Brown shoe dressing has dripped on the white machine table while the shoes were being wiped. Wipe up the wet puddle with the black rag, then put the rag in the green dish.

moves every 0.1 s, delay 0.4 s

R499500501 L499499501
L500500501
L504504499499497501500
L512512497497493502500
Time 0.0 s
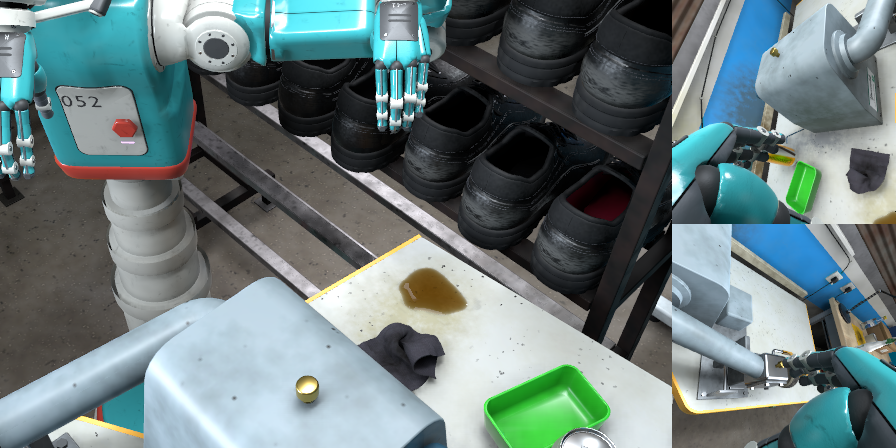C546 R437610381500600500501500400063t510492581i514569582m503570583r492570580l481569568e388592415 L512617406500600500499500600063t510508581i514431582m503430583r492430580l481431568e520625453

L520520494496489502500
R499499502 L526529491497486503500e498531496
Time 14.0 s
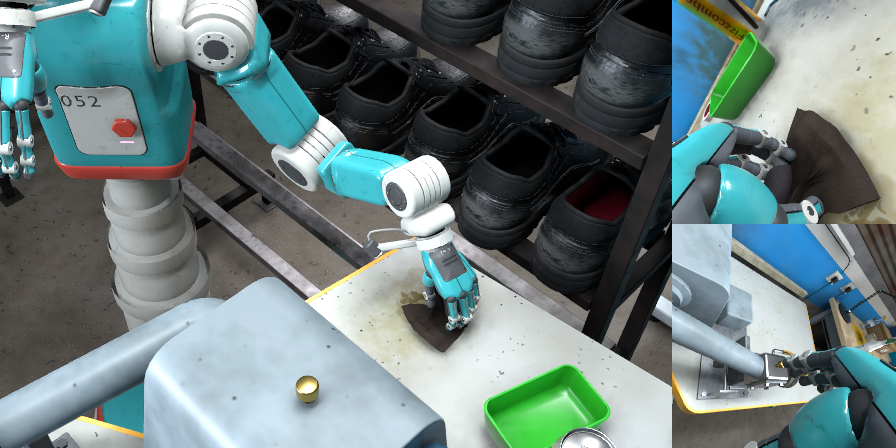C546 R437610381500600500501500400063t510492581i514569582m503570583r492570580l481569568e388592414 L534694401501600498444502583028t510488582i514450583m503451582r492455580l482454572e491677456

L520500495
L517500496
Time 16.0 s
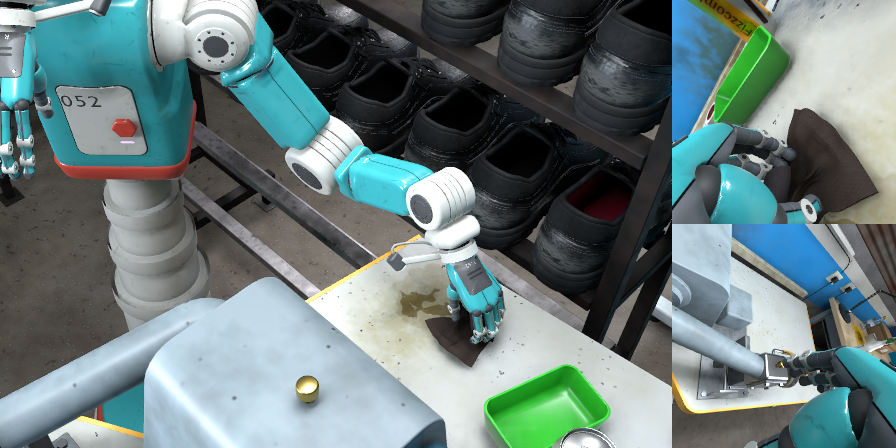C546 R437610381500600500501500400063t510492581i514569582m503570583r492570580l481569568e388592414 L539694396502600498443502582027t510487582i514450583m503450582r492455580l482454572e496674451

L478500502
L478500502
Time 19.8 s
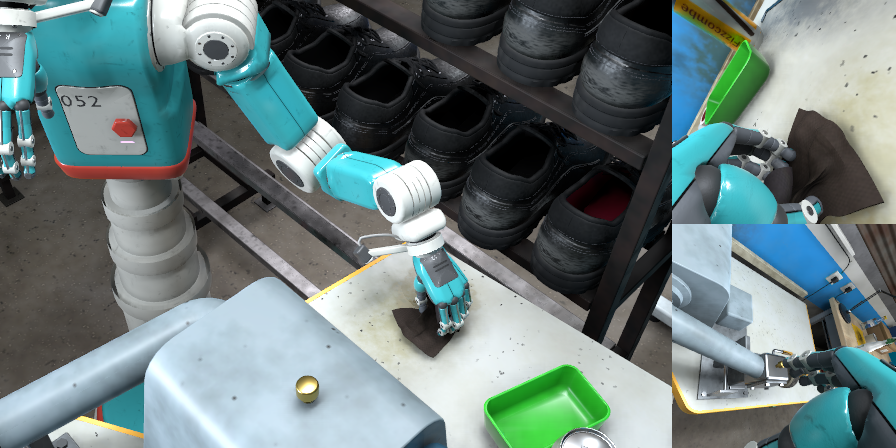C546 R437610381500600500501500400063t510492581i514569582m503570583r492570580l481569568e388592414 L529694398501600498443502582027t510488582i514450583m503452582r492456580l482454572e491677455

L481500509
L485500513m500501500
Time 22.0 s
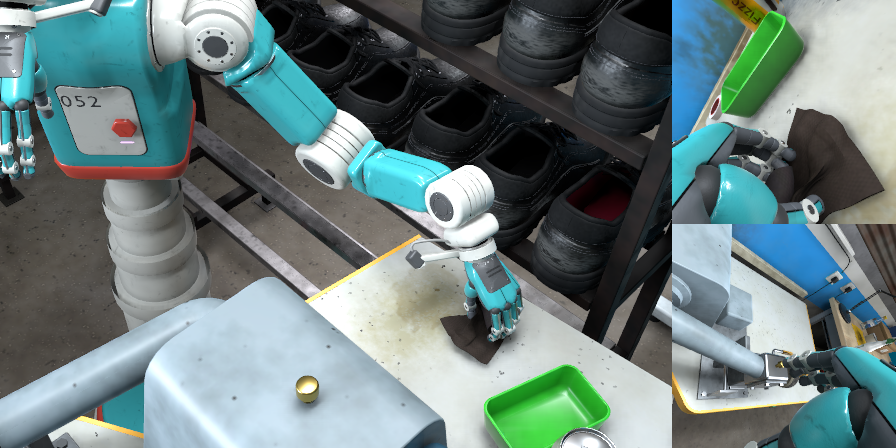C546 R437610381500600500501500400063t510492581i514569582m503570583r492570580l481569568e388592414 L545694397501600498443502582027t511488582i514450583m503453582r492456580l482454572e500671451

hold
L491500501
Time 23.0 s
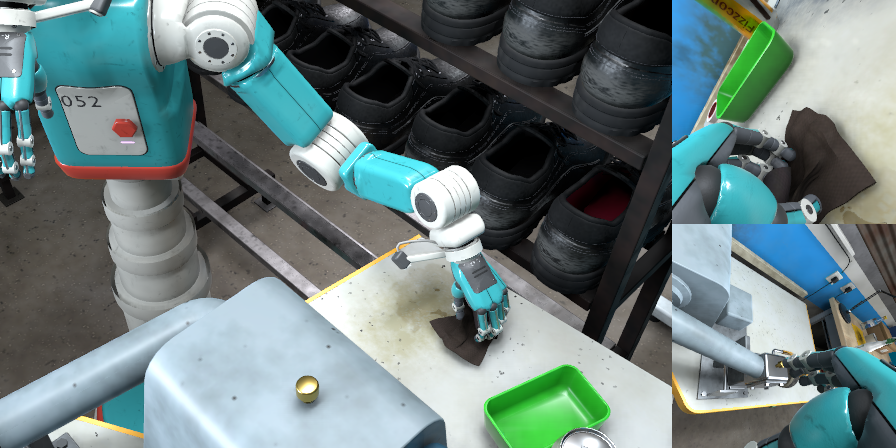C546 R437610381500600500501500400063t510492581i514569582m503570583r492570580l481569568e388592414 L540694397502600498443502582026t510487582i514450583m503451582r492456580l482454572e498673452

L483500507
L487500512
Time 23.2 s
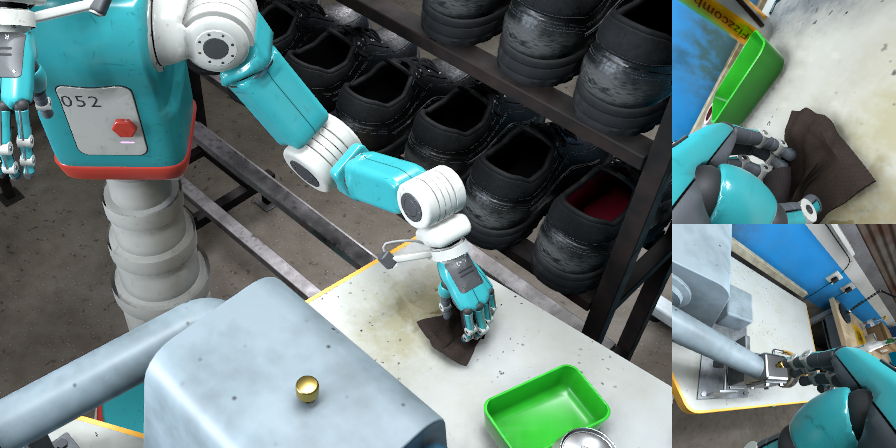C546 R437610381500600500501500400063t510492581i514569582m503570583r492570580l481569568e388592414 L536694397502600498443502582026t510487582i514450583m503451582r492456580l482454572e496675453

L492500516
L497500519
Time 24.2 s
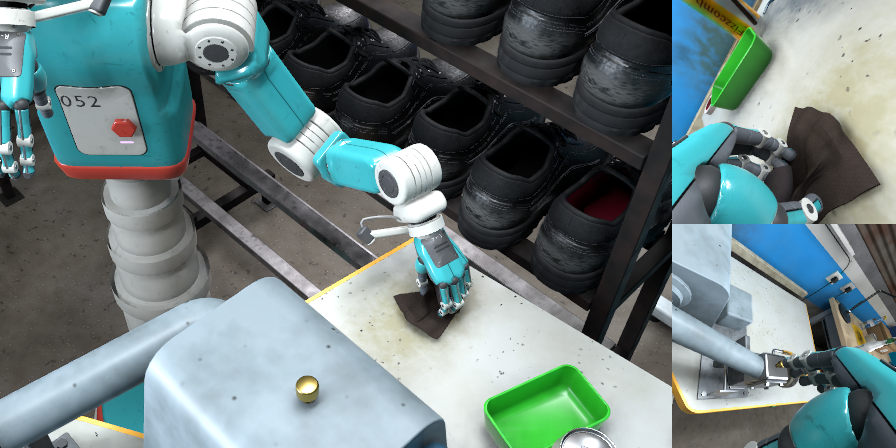C546 R437610381500600500501500400063t510492581i514569582m503570583r492570580l481569568e388592414 L532694406501600498443502582026t511487582i514450583m503452582r492456580l482454572e490678461

L489500489
L487500499
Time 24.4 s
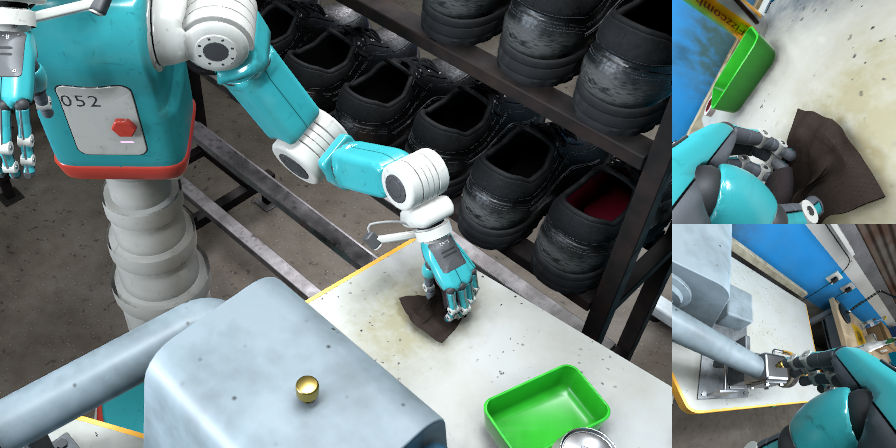C546 R437610381500600500501500400063t510492581i514569582m503570583r492570580l481569568e388592414 L533694403501600498443502582027t510488582i514450583m503453582r492456580l482454572e492677459

L487500508
L491500515
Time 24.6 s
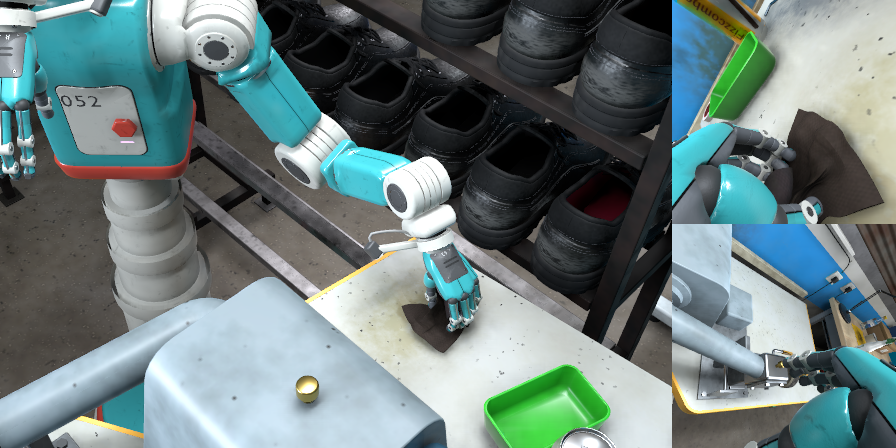C546 R437610381500600500501500400063t510492581i514569582m503570583r492570580l481569568e388592414 L533694400501600498444502582027t510488582i514450583m503453582r492456580l482454572e492677456

L497500519
L502500519
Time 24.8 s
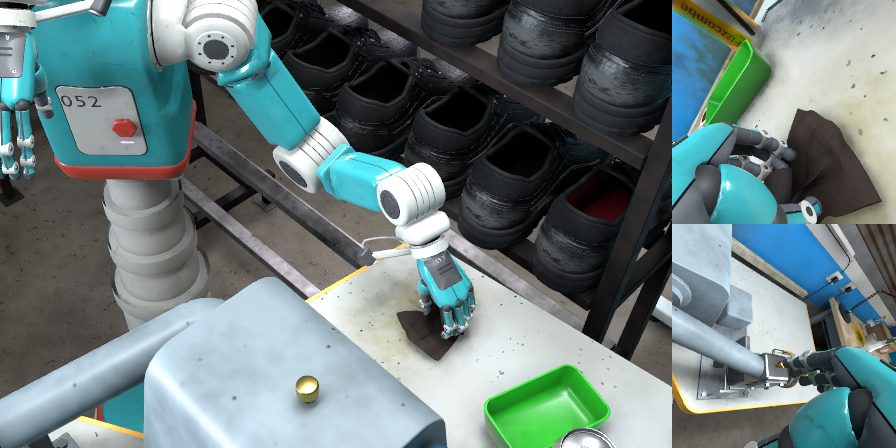C546 R437610381500600500501500400063t510492581i514569582m503570583r492570580l481569568e388592414 L531694398501600498444502582027t509487582i514450583m503452582r492456580l482454572e492677454

L506500516
L510500507
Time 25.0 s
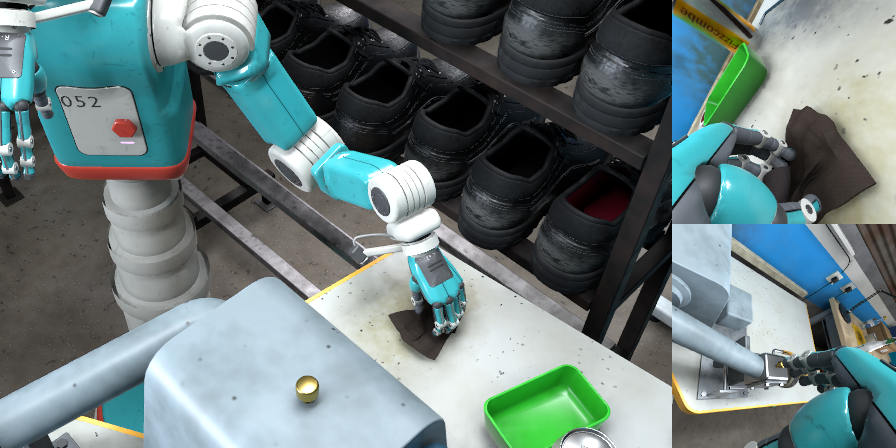C546 R437610381500600500501500400063t510492581i514569582m503570583r492570580l481569568e388592414 L528694400501600498444502582026t510487582i514450583m503451582r492456580l482454572e490678456

L512500498
L510500490
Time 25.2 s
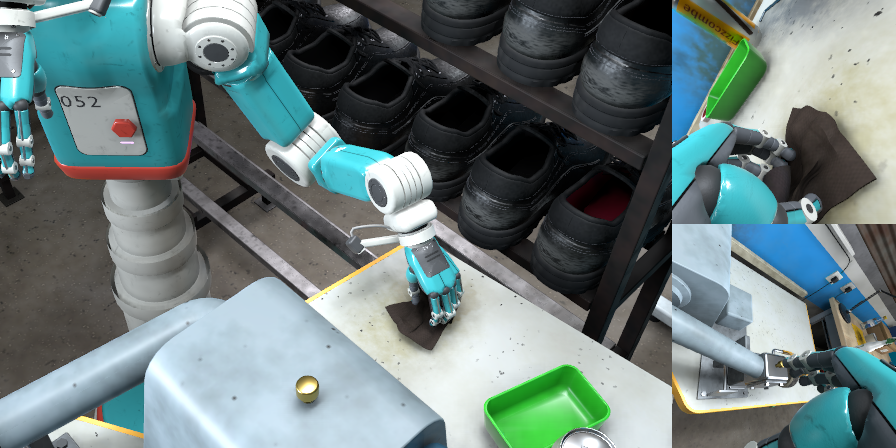C546 R437610381500600500501500400063t510492581i514569582m503570583r492570580l481569568e388592415 L528694404501600498444502583027t510487582i514450583m503451582r492456580l482454572e489678459

L505500485
L502500483
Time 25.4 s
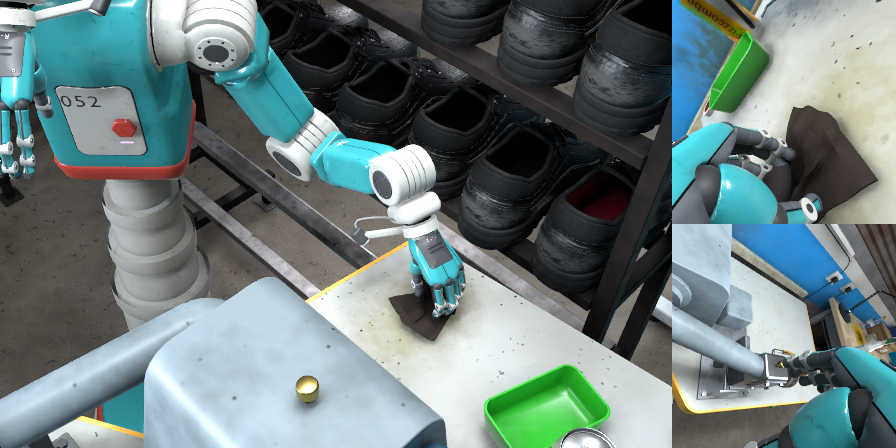C546 R437610381500600500501500400063t510492581i514569582m503570583r492570580l481569568e388592415 L529694406501600498444502583026t511487582i514450583m503451582r492456580l482454572e489678461

L500500482
L502500483
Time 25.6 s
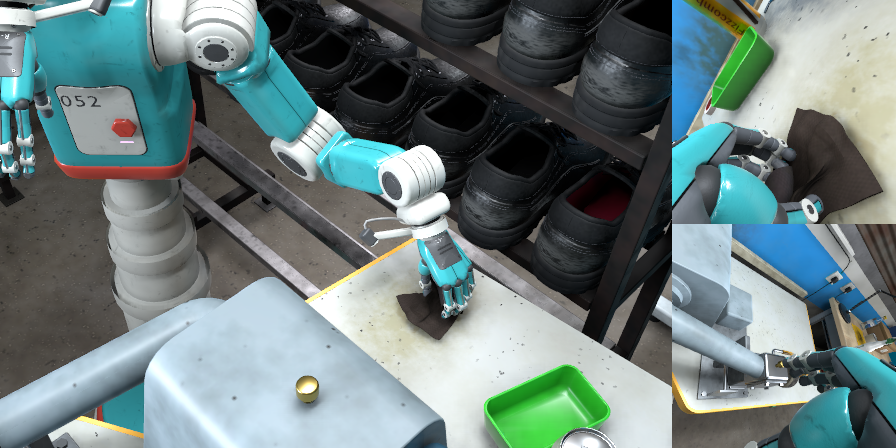C546 R437610381500600500501500400063t510492581i514569582m503570583r492570580l481569568e388592414 L532694405501600498443502582027t511488582i514450583m503452582r492456580l482454572e491677460

L506500485
L512500490
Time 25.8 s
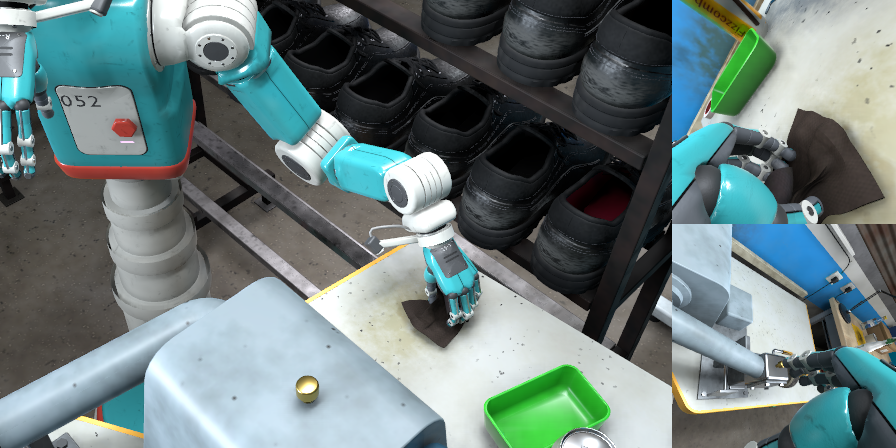C546 R437610381500600500501500400063t510492581i514569582m503570583r492570580l481569568e388592414 L533694402501600498443502582027t510488582i514450583m503453582r492456580l482454572e492677458

L516500495
L518500498
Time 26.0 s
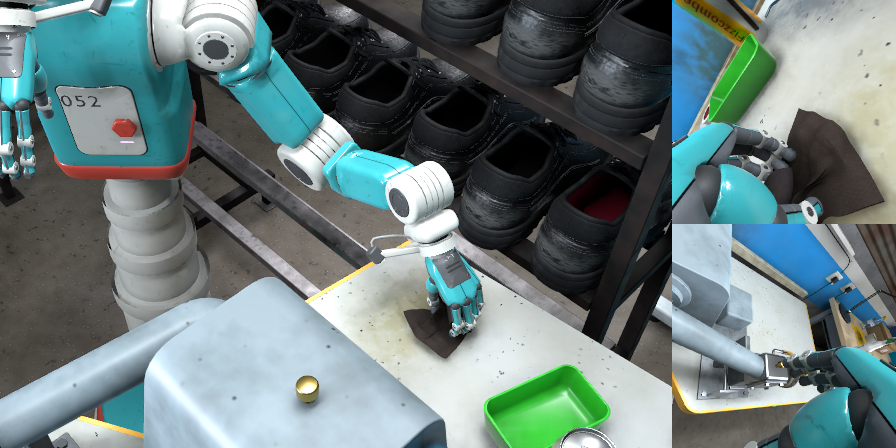C546 R437610381500600500501500400063t510492581i514569582m503570583r492570580l481569568e388592414 L534694398501600498443502582027t510488582i514450583m503453582r492456580l482454572e493676455

L516500500
L510500501
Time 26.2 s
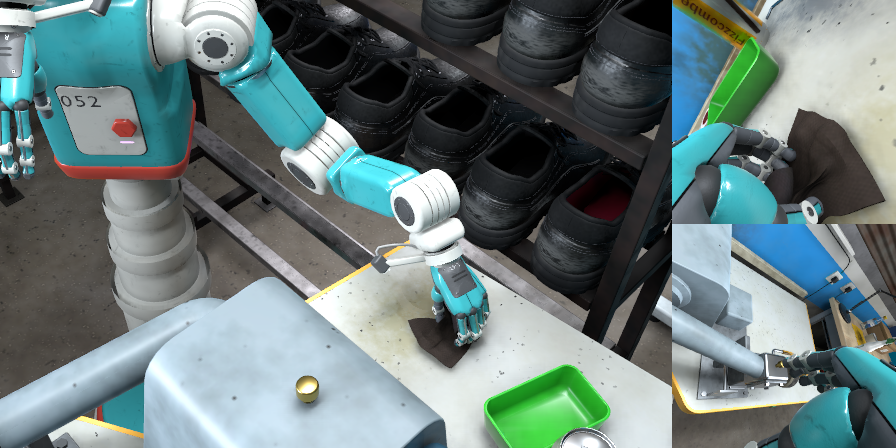C546 R437610381500600500501500400063t510492581i514569582m503570583r492570580l481569568e388592414 L536694395501600498444502582027t510488582i514450583m503453582r492456580l482454572e495675452

hold
hold
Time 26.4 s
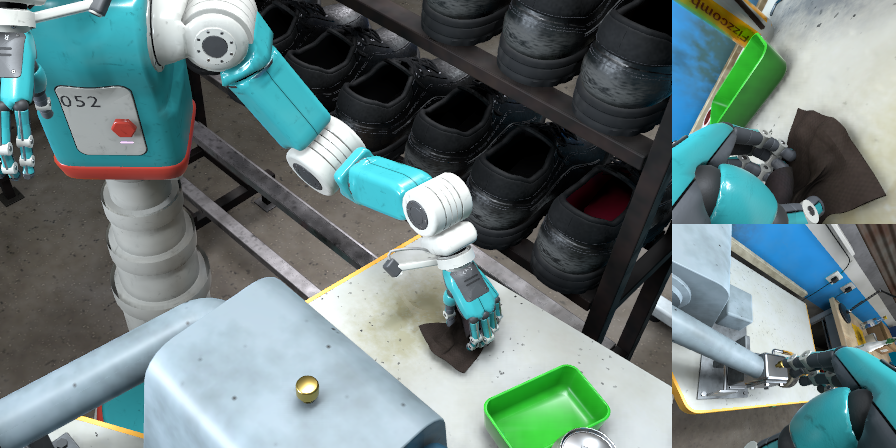C546 R437610381500600500501500400063t510492581i514569582m503570583r492570580l481569568e388592414 L539694394501600498444502583027t511488582i514450583m503453582r492456580l482454572e497673450

hold
Lt499494500i500503500m500500501
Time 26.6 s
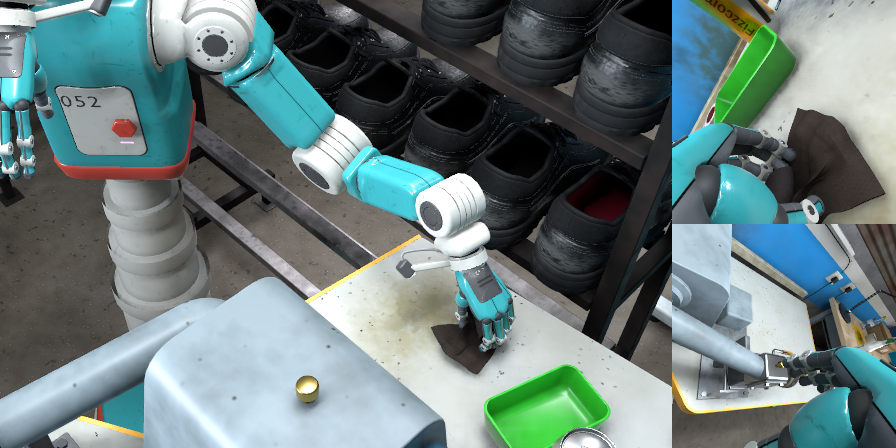C546 R437610381500600500501500400063t510492581i514569582m503570583r492570580l481569568e388592414 L543694393501600498444502582027t511488582i514450583m503453582r492456580l482454572e499672449

L499499501t500487498i500506499m500501500
Lt501481495i500509498m500503499l500501500
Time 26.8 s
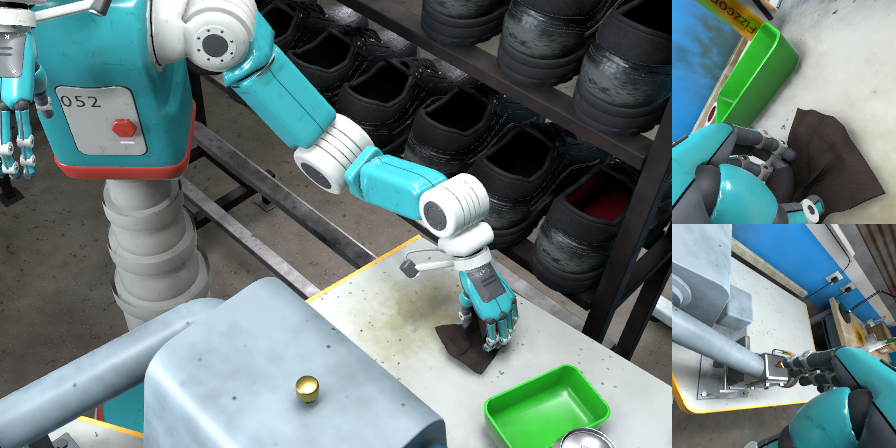C546 R437610381500600500501500400063t510492581i514569582m503570583r492570580l481569568e388592414 L543694394501600498443502582027t511488582i514450583m503453582r492456580l482454572e499671448

Lt501484495i500509498m500505499r500502500l500503500
Lm500505500r500503500l500503500
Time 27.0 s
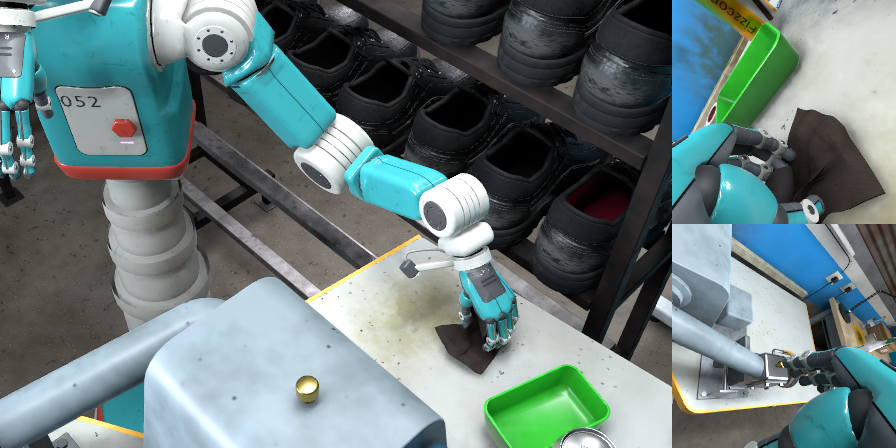C546 R437610381500600500501500400063t510492581i514569582m503570583r492570580l481569568e388592414 L543694394501600498443502582027t511488582i514450583m503453582r492456580l482454572e499671448

Lt500495498i500504499m500505499r500504500l500504500
Lt500496499i500504499
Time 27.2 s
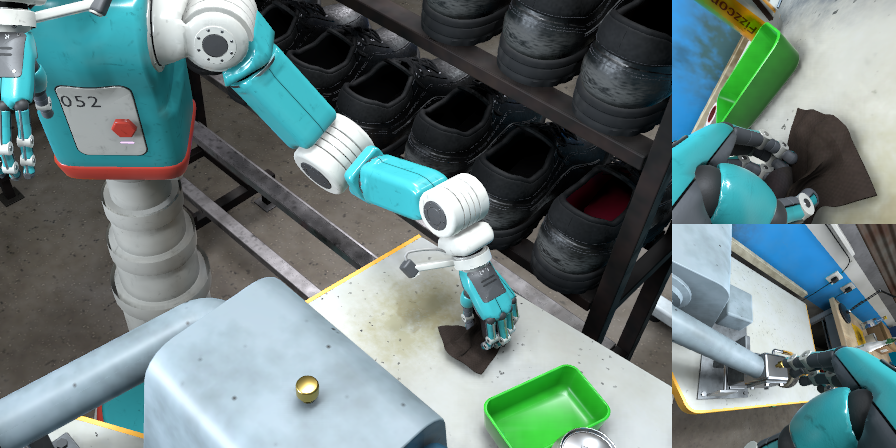C546 R437610381500600500501500400063t510492581i514569582m503570583r492570580l481569568e388592414 L543694393501600498443502582016t511480581i514454582m503453582r492456580l482454572e499671449

Lt500495499i500505499m500503500r500503500l500503500
Lm500503500
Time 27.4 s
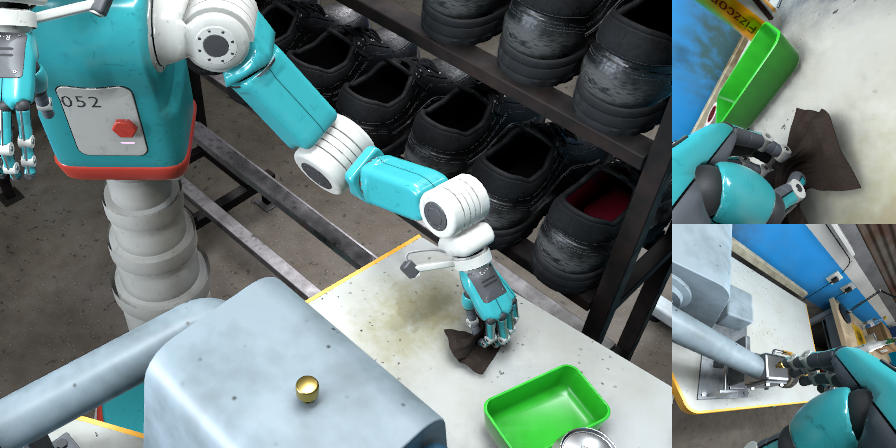C546 R437610381500600500501500400063t510492581i514569582m503570583r492570580l481569568e388592414 L543694393501600498443502582002t511470578i514460581m503456581r492457580l481456572e499671449

Lt500494498i500506499m500504500r500502500l500502500
Lt500493497i499507498m500504499r500502500l501502500
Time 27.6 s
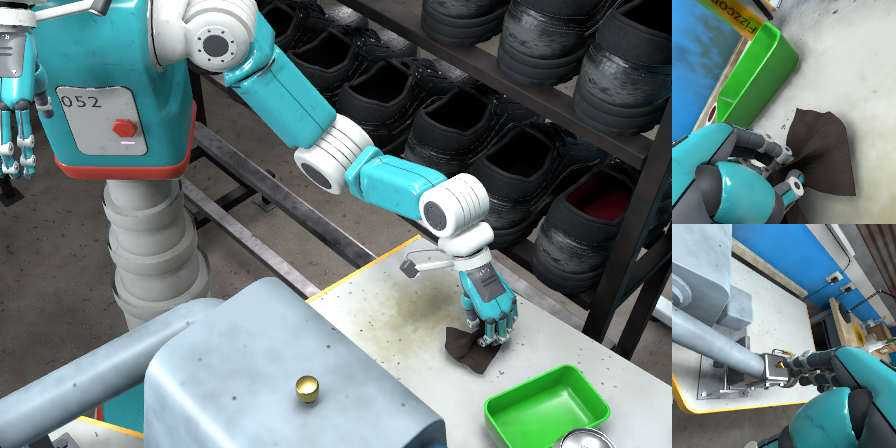C546 R437610381500600500501500400063t510492581i514569582m503570583r492570580l481569568e388592415 L543694394501600498443502582000t511470578i514460581m503459581r492459580l481458572e499672449

Lm500504499r500502500l501503500
Lt500492497i499508498m500504499r500502500
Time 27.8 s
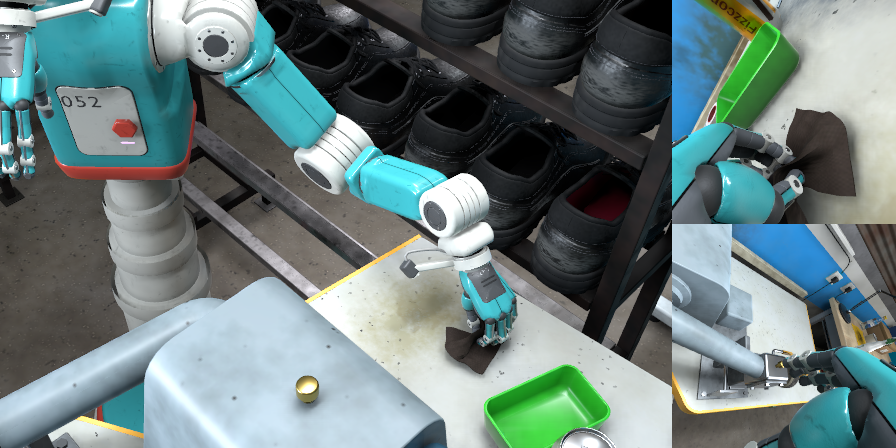C546 R437610381500600500501500400063t510492581i514569582m503570583r492570580l481569568e388592415 L543694394501600498443502582000t511469578i514460581m503459581r492461580l481459572e499672449

hold
Li500508497m500504499r500502500
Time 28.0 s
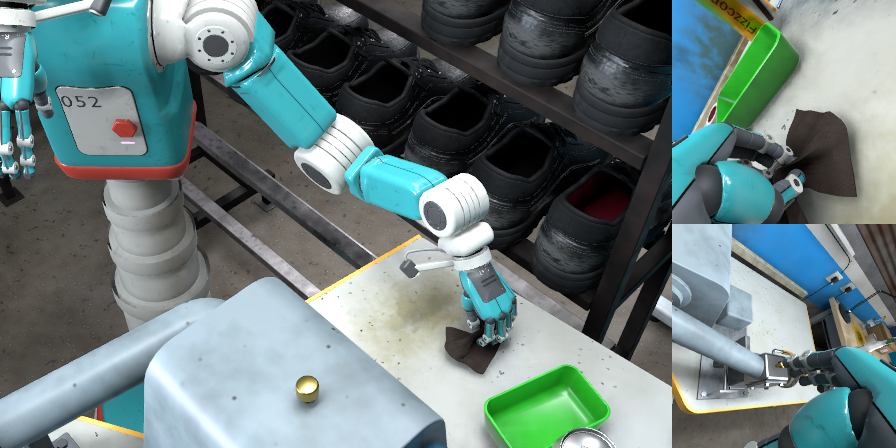C546 R437610381500600500501500400063t510492581i514569582m503570583r492570580l481569568e388592415 L543694393501600498443502582000t512469579i514460582m503460582r492462580l481461572e499672449

Lt501490496i500509497m501505499r500502500l500502500
L499494501
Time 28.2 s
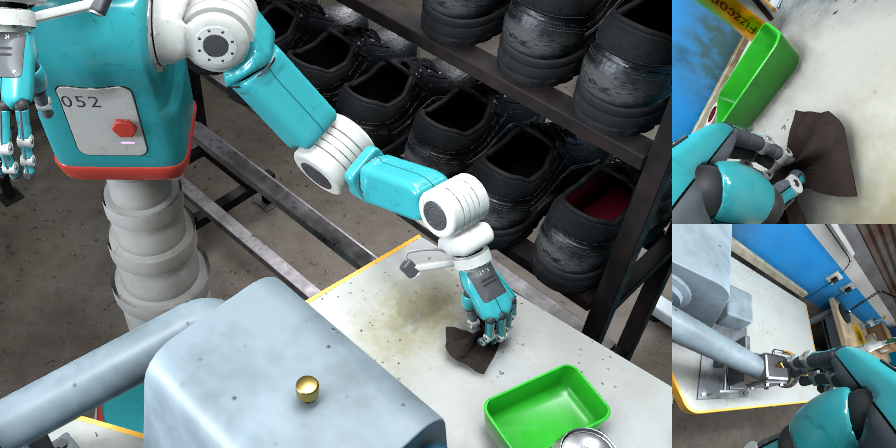C546 R437610381500600500501500400063t510492581i514569582m503570583r492570580l481569568e388592415 L543694393501600498443502582000t511469579i513460582m502461582r492463580l482462572e499672449

L500485500499500499500t501490495
L501474497497499498500i500510496m500505498r500502500l500501500
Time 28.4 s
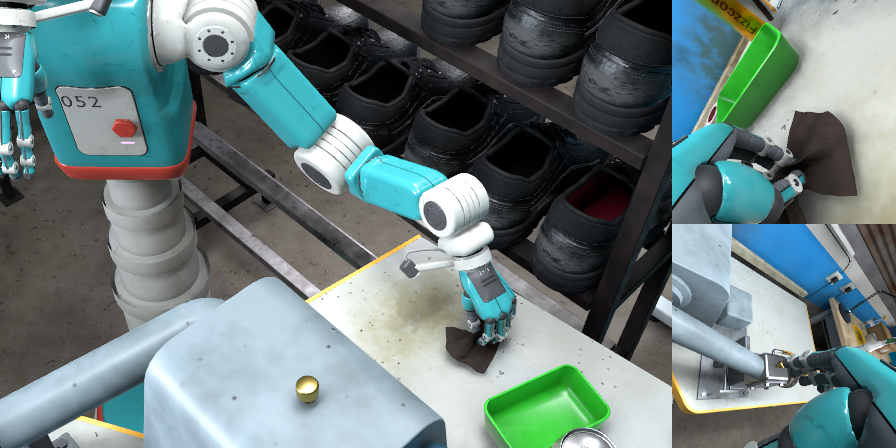C546 R437610381500600500501500400063t510492581i514569582m503570583r492570580l481569568e388592415 L543694393501600498443502582000t511470579i513460583m502461582r492464580l482463572e499672449

L501464493495499497500t501489495
L504459487494499495500
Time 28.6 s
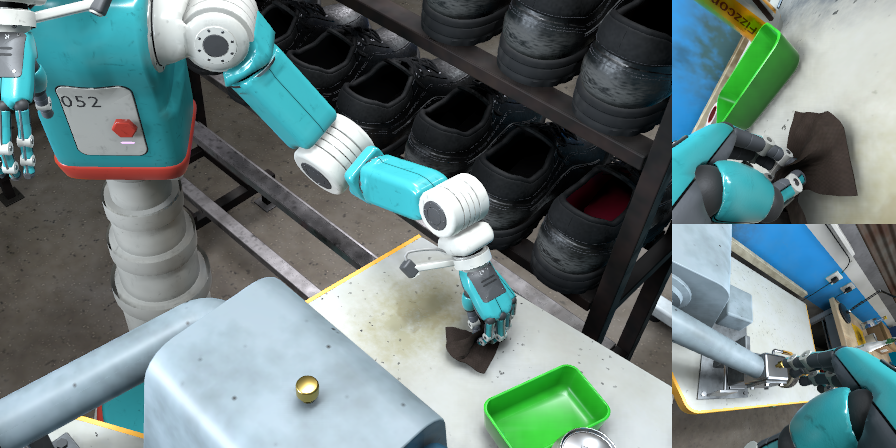C546 R437610381500600500501500400063t510492581i514569582m503570583r492570580l481569568e388592415 L543694393501600498444502582000t511469580i513460583m503461583r492465581l482464572e499671449

L508462478492498494500
L512472469491497494500
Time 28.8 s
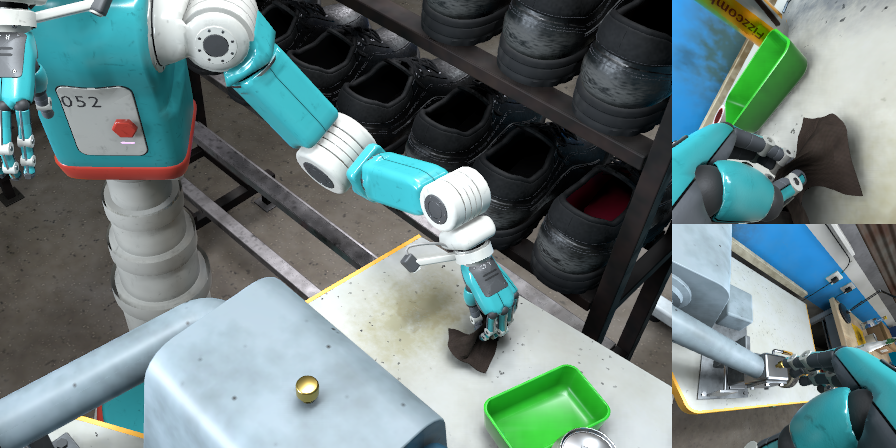C546 R437610381500600500501500400063t510492581i514569582m503570583r492570580l481569568e388592415 L543691393502600498443503582000t511469580i513460583m503462583r492466580l482465572e500671448

L515485461491498494500l500501500
L516494458492498494500i500511496m500505497
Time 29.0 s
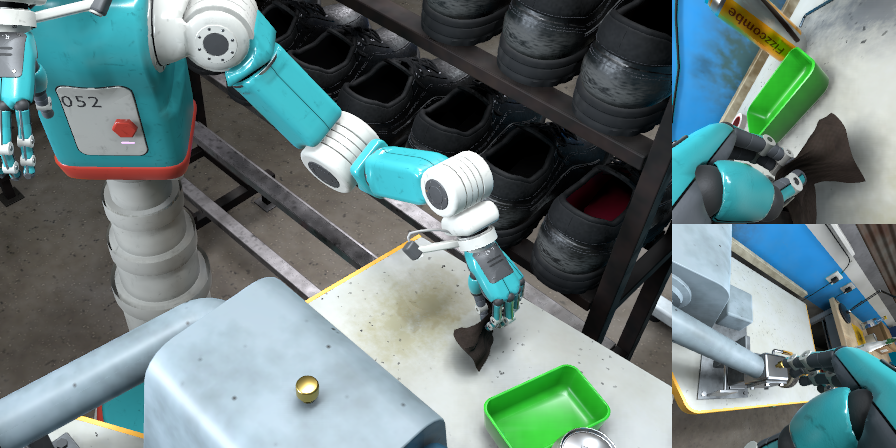C546 R437610381500600500501500400063t510492581i514569582m503570583r492570580l481569568e388592415 L544684392504600494443507582000t511469580i514461583m503462583r492467581l482465572e501669447

L515498459492498494500
L512499466493498495500m500505498
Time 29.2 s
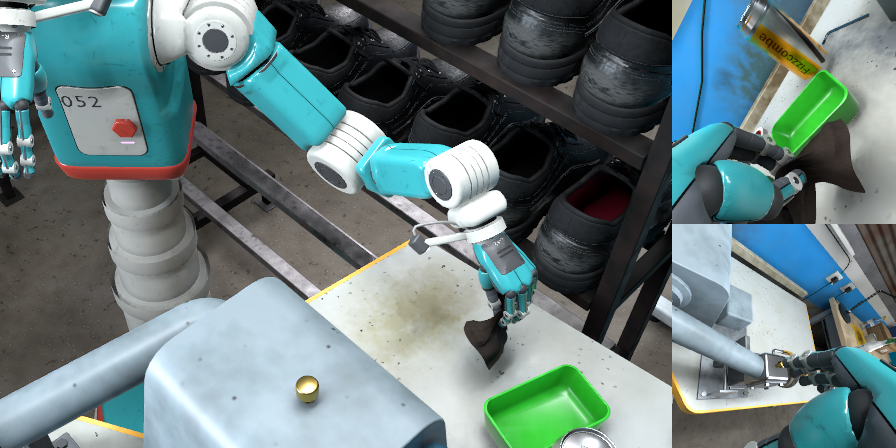C546 R437610381500600500501500400063t510492581i514569582m503570583r492570580l481569568e388592415 L547675385509599487442516580000t511469580i514460583m503462583r492467581l482466572e504666444

L508499476495499496500
L504499486497499497500
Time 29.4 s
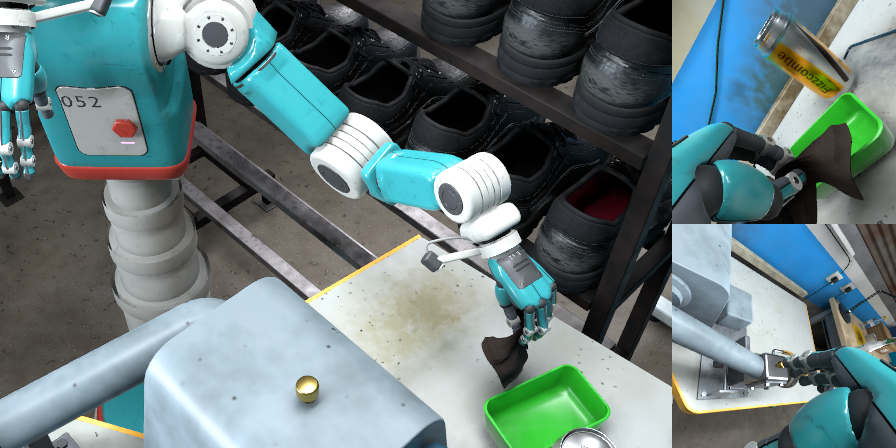C546 R437610381500600500501500400063t510492581i514569582m503570583r492570580l481569568e388592414 L550673376514597482442523578000t512469580i514460583m503462583r492467581l482466572e505663438

L501499495
Lm501504498
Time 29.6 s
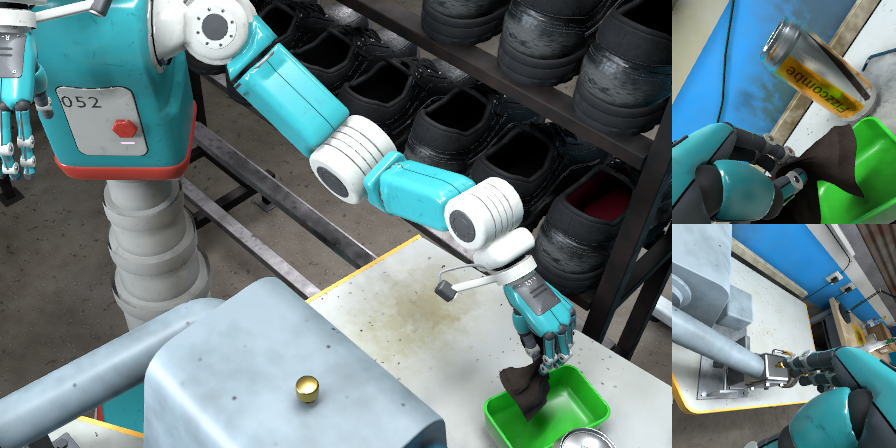C546 R437610381500600500501500400063t510492581i514569582m503570583r492570580l481569568e388592415 L554672367518596477441529575000t512469580i515461583m502463582r492467581l482466572e505658431

hold
hold
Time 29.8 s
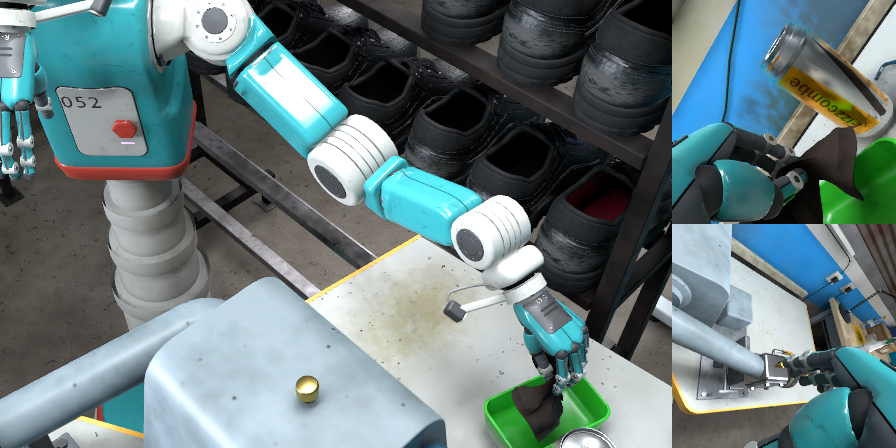C546 R437610381500600500501500400063t510492581i514569582m503570583r492570580l481569568e388592415 L556672362520594474441533574000t513469580i515461583m502464582r492467581l482467572e505654426

hold
hold
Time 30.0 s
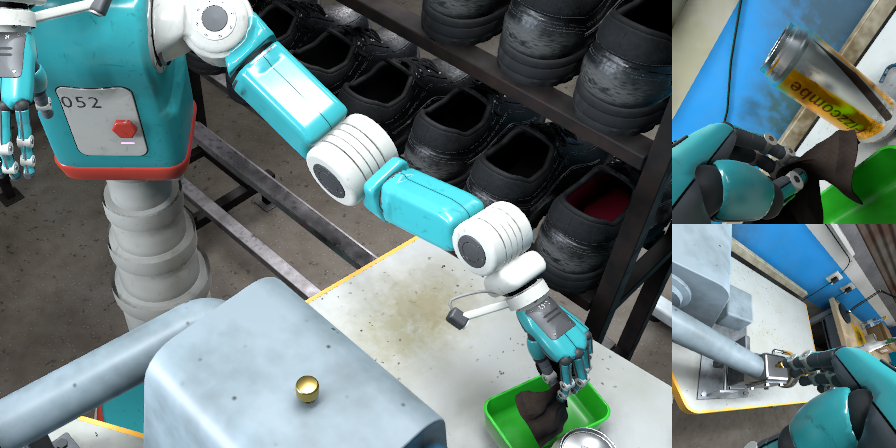C546 R437610381500600500501500400063t510492581i514569582m503570583r492570580l481569568e388592415 L556672361521594474441534574000t513469580i515461583m502464582r492467581l482467572e504653425

L497499503
hold
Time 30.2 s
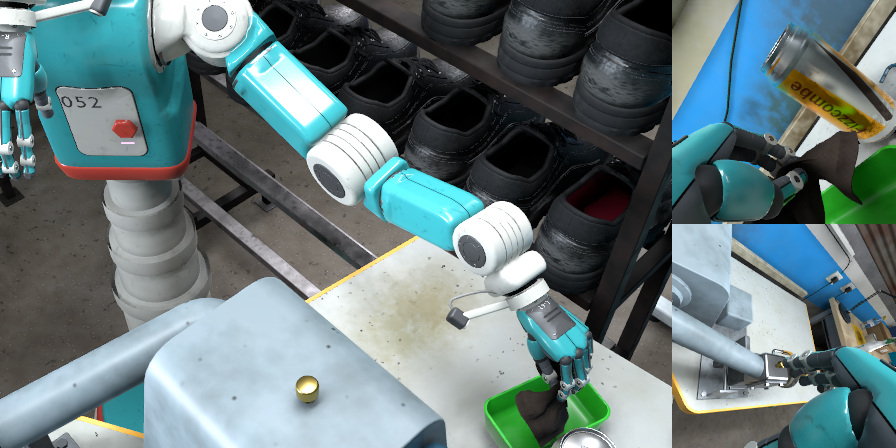C546 R437610381500600500501500400063t510492581i514569582m503570583r492570580l481569568e388592415 L556672361521594474441534574000t513469580i515461583m503464582r492467581l482467572e504652425

L498498503
hold
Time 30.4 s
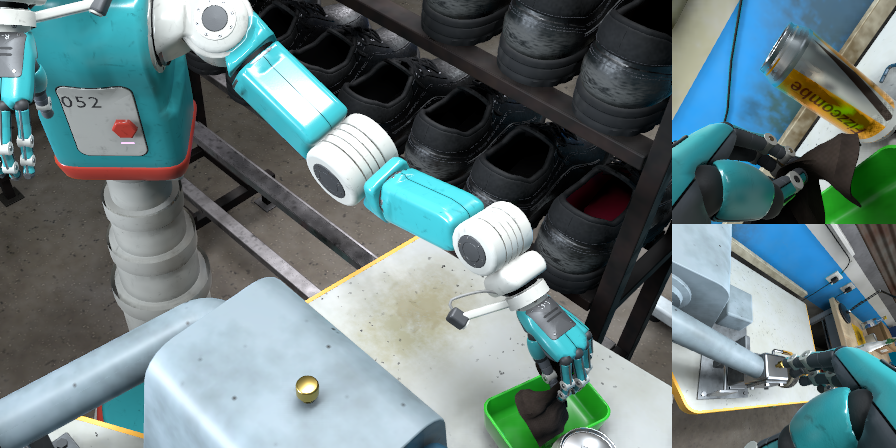C546 R437610381500600500501500400063t510492581i514569582m503570583r492570580l481569568e388592415 L556672361521594474441534574000t513469580i515461583m503464582r492467581l482467572e504653425

hold
hold
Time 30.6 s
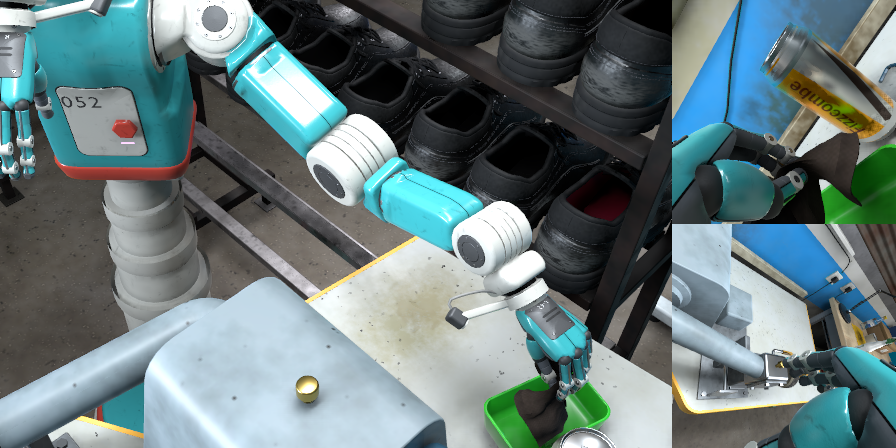C546 R437610381500600500501500400063t510492581i514569582m503570583r492570580l481569568e388592415 L556672362521594474441534574000t513469580i515461583m503464582r492467581l482467572e504653425

hold
L497506506501500501500
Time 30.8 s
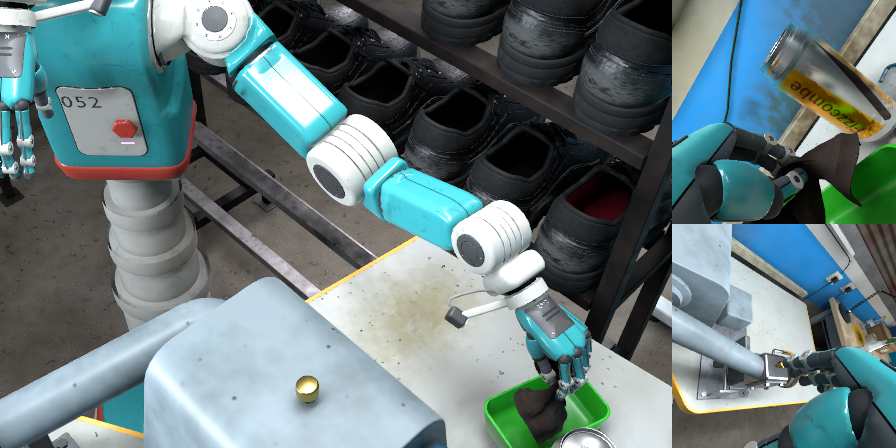C546 R437610381500600500501500400063t510492581i514569582m503570583r492570580l481569568e388592415 L556672362521594474441534574000t513469580i515461583m503464582r492467581l482467572e504653425

L497514510501499502500
L497518509501498501500
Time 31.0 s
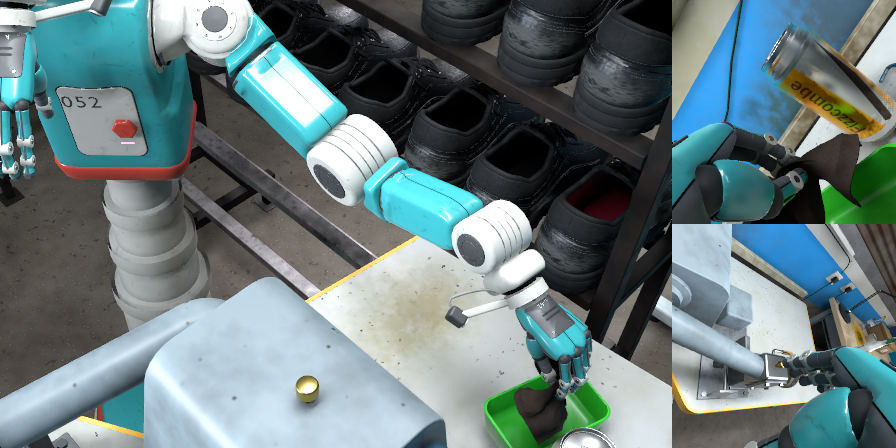C546 R437610381500600500501500400063t510492581i514569582m503570583r492570580l481569568e388592415 L556672362521594474441534574000t513469580i515461583m503464582r492467581l482467572e504653425

L498518505500498500500
L499517500499498499500
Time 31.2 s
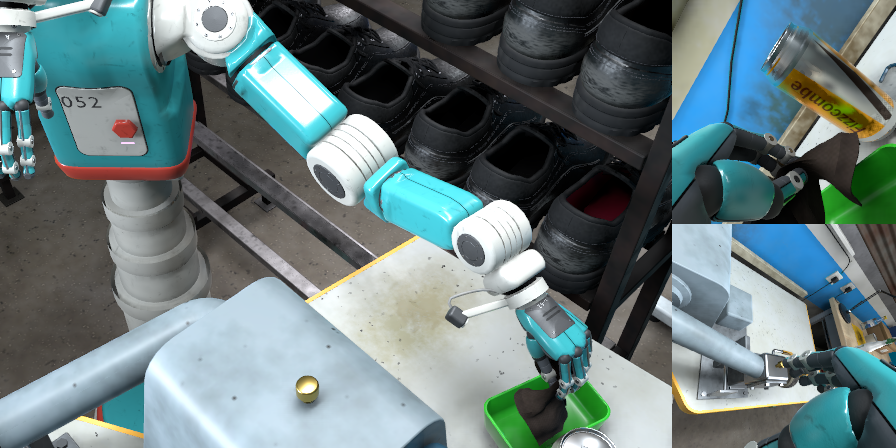C546 R437610381500600500501500400063t510492581i514569582m503570583r492570580l481569568e388592415 L556673362521594474441534574000t513469580i515461583m503464582r492467581l482467572e504653425

L500515496498498498500
L500513494497498497500
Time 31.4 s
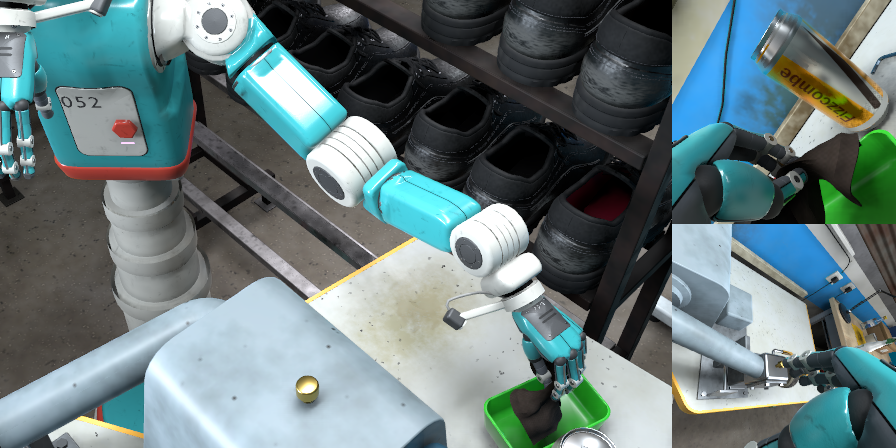C546 R437610381500600500501500400063t510492581i514569582m503570583r492570580l481569568e388592415 L556676364520595475440532573000t513469580i515461583m503464582r492467581l482467572e504655427

L500512495497499497500
L499512497
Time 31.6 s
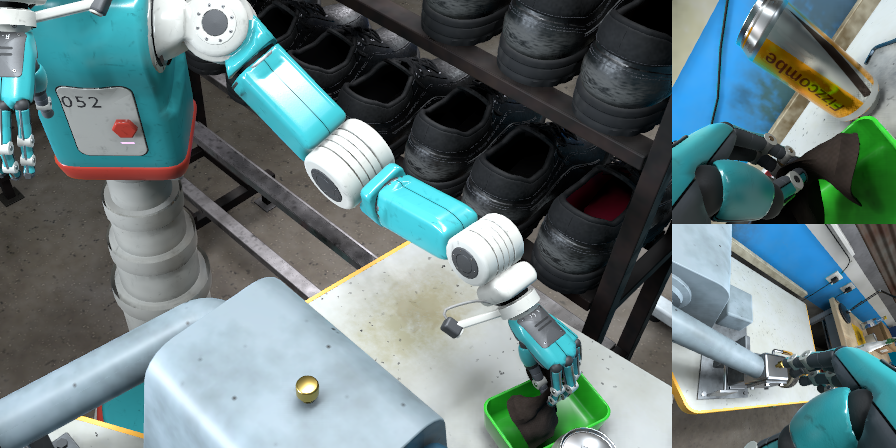C546 R437610381500600500501500400063t510492581i514569582m503570583r492570580l481569568e388592415 L556680364521595475439532573000t513469580i515461583m503464582r492467581l482467572e504656427

L498510500
L497505502
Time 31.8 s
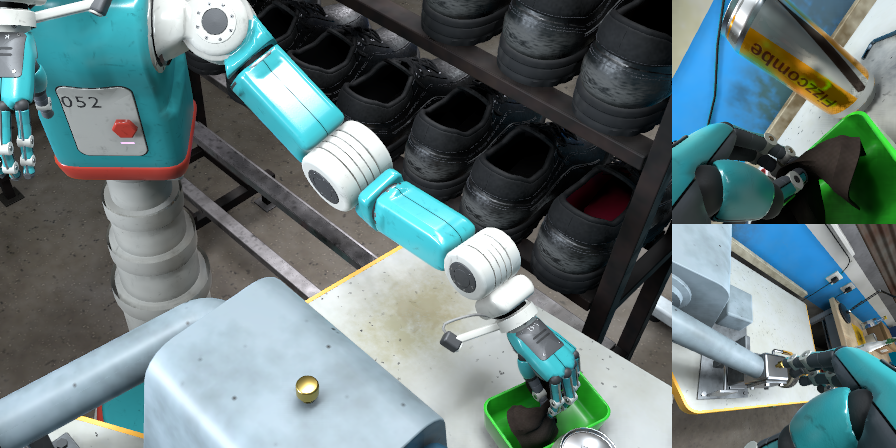C546 R437610381500600500501500400063t510492581i514569582m503570583r492570580l481569568e388592415 L556684363522594474439534571000t513469580i515461583m503464582r492467581l482467572e503656426

hold
hold
